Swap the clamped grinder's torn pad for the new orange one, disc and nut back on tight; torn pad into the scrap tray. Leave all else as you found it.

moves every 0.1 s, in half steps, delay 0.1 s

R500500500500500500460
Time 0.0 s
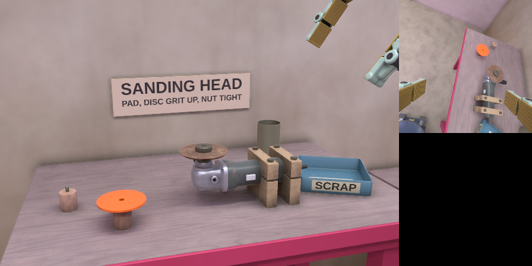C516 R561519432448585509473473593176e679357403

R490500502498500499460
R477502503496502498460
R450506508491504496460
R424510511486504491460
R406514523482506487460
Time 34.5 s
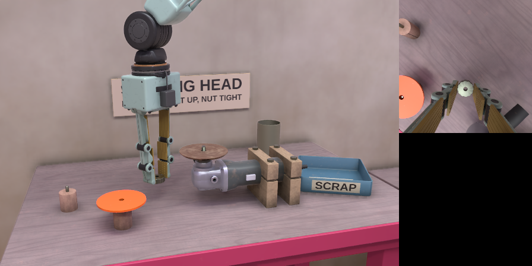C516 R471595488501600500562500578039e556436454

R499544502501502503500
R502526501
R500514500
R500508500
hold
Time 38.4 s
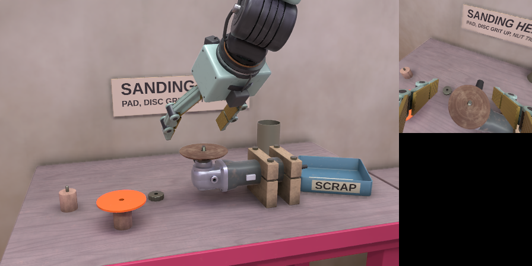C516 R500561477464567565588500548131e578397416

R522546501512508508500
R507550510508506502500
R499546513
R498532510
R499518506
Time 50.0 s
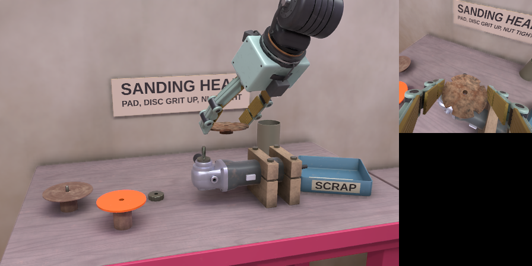C516 R520559487464575555586504551104e594387428

R598520541484522492500
R598520541484522492500
R600518542483524490500
R598518541484524491500
R596520540484522492500
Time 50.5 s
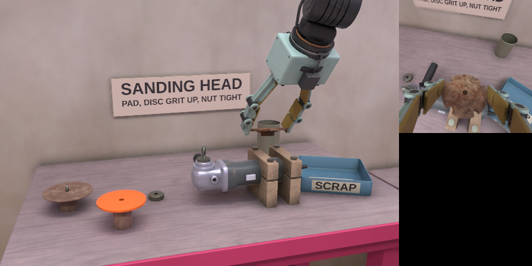C516 R546564497478585548594506532104e605383438

R598520541484522492500
R601518540484522492500
R597522538484522491500
R592532538484522491500
R587542536484522491500
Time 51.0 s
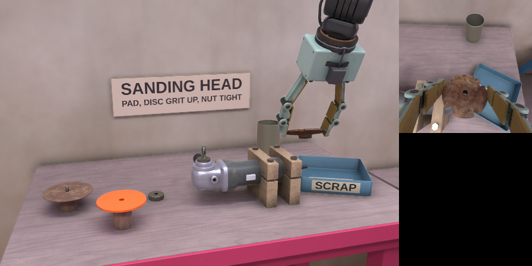C516 R572570508491592538599504513104e614382451

R579552534485522493500
R569556527487520494500
R548548520490514493500
R530530512494510495500
R515514505
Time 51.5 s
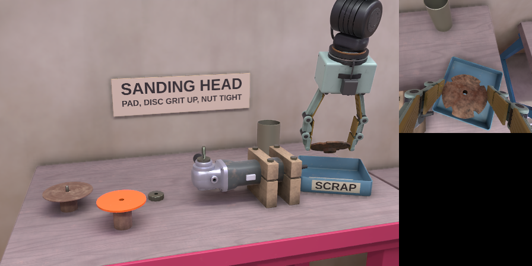C516 R587581514499596528600501499104e615387465

hold
hold
hold
R502508501
R505518504
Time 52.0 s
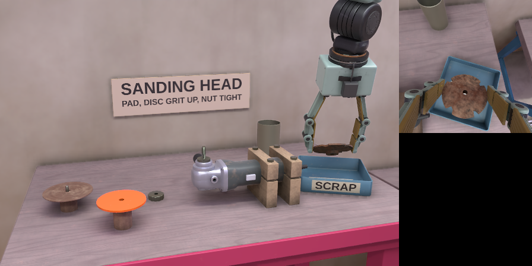C516 R588583514501596528600500497104e614389467

R504534506500502500500
R505544504
R502548505
R502544501
R500536500
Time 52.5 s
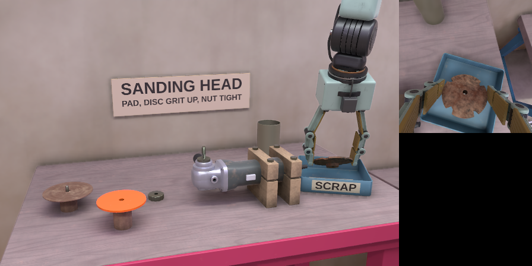C516 R589594516501596528600500496104e607397475

R500528500
R500516500
R500510500
hold
hold
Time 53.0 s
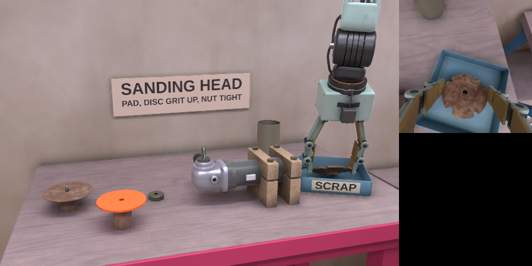C516 R589598516501596528600500496104e604401478

R500500500500500500500
hold
hold
hold
R500500500500500500510
R500500500500500500509
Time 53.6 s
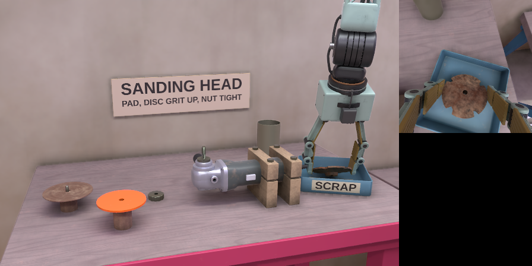C516 R589598516501596528600500496104e604401478

hold
hold
hold
hold
hold
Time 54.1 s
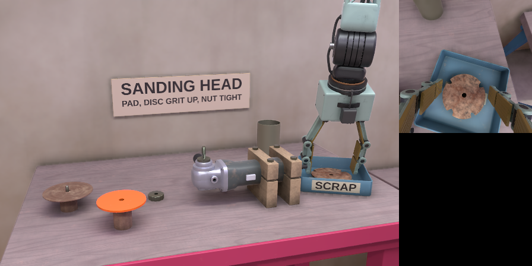C516 R589598516501596528600500496114e604401478

R500490500
R500478500498500499500
R501458498
R496442498
R484430491502498501500
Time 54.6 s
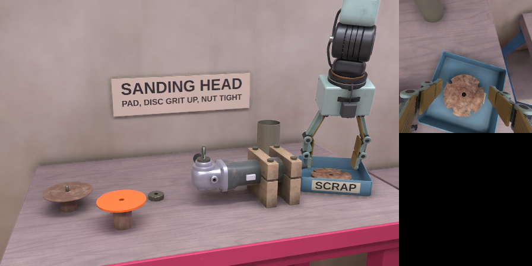C516 R589592516501596528600500496114e609394472

R470428484504494502500
R451430473507488503500
R436434466509486504509
R426436459512484503500
R424436460512484503500
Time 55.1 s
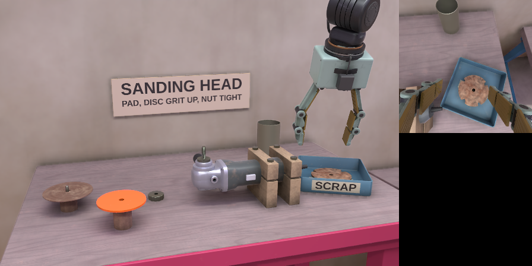C516 R577573509496594533600503505114e615382453

R424436460511482505500
R424438460510482507500
R420450459510482507500
R413464455510482507500
R407482453510484507500
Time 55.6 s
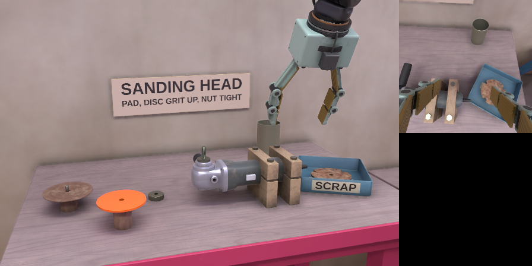C516 R557557498487590542598505521123e615377436

R406492450510484507500
R404498451510482507500
R402498450510480507500
R403498449510482507500
R402498450510482507500
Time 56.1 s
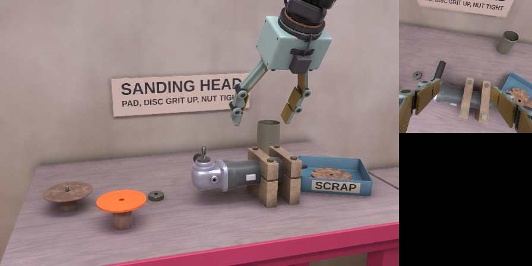C516 R531556485477585548593505536123e603381426

R404498451512482508500
R404500449511480509500
R403498449511480509500
R403502449510482507500
R404510451510482507500
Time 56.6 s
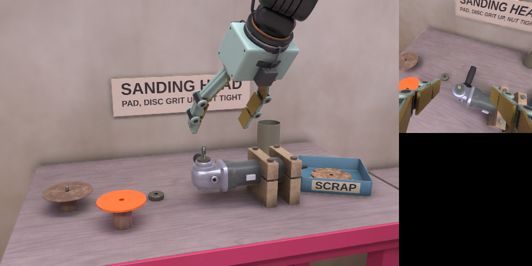C516 R509556472466579551587505549123e594386418

R409522454509480509500
R412534457511480509500
R414546456511480509500
R416556457512482508500
R420556459510482507500
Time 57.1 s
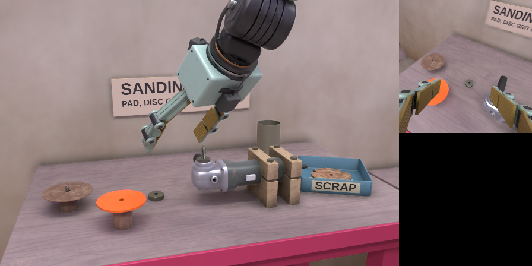C516 R482564459454572553577502564123e574401409

R423556458510482507500
R427550462509482509500
R445540472507486508500
R465526484505490504500
R485512493
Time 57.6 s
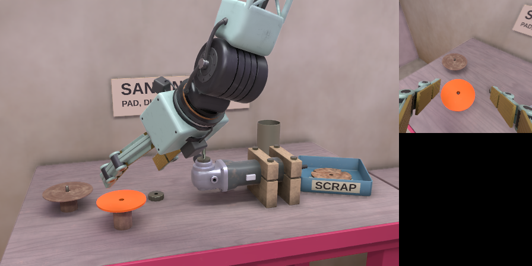C516 R464577449445565553569499573123e560415403

R496504500499496502500
hold
hold
R497510503
R493520506
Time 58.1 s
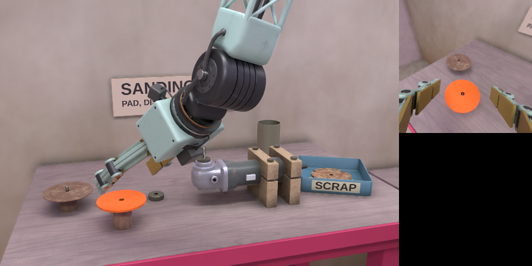C516 R463577448443564551567500574123e559416404

R484538510
R481548513
R481554513
R484546510
R490532507
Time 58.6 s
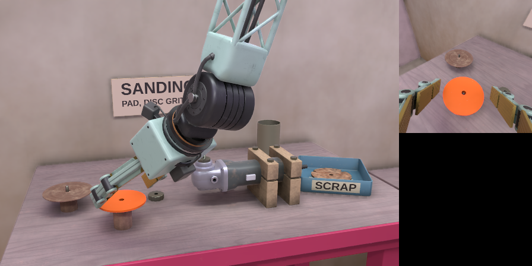C516 R459589451444565552567500574123e552426406

R497518503
R500508500
R500502500
hold
hold
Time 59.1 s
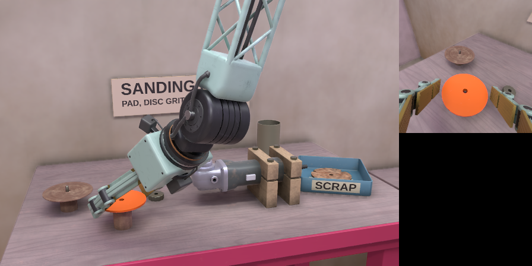C516 R458592452443564551567500574123e550428407

R500500500500500500479
hold
hold
hold
hold
R500500500500500500496
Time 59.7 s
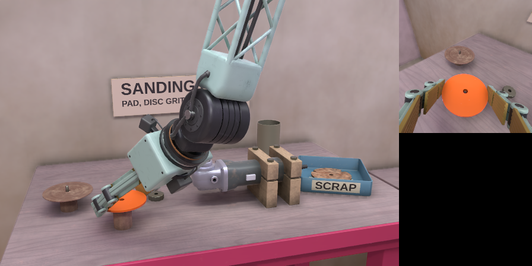C516 R458592452443564551567500574103e550428407

hold
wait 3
R500492500
R500484500
R502470501
R504458502
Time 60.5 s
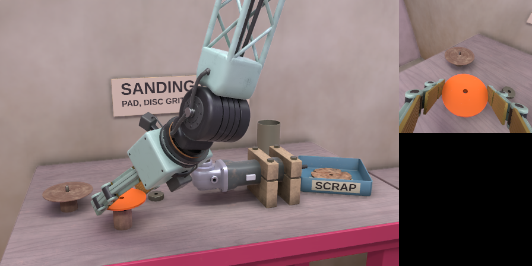C516 R458590452443564551567500574103e552426407

R516448509500502500500
R533444520500504500500
R555442534500508500500
R569442545500510500500
R579440549500510500500
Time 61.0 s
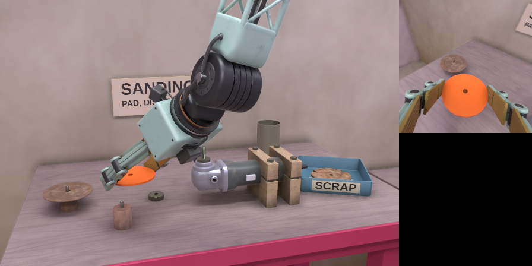C516 R467576457444564553569501572103e563412410

R582440551501512498500
R581442553501512498500
R581450553502512496500
R585470555502512496500
R586488553501512498500
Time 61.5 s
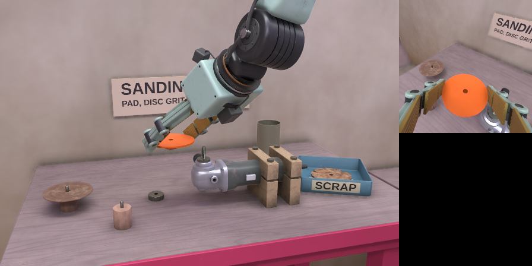C516 R486562469448565556574501567103e576399416

R569508545503510499500
R549522532503508499500
R526524516
R508520506501504498500
hold
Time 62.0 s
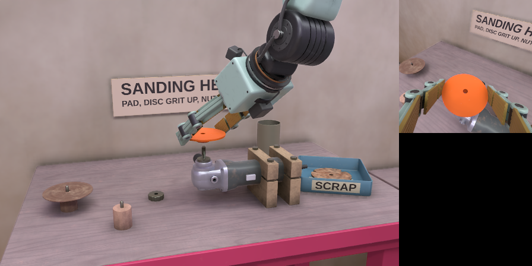C516 R502564479452564560578501562103e580397422

hold
hold
R500500500
R500502500
R501504498
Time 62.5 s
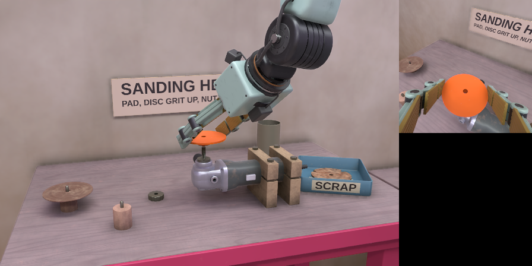C516 R502565479453565560579500562103e578398422

R501508498
R500510500
R500510500
R500510500
R500512500
